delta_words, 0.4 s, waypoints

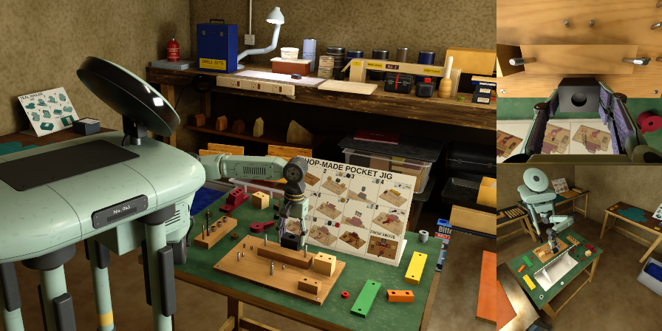R 161 787 1360, 1 100 0, -88 0 47, 59. Base. Camera 1691, 1 36 93, 100 -2 0

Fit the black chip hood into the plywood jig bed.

R down 4 tipaway 0 close 9 B500500500
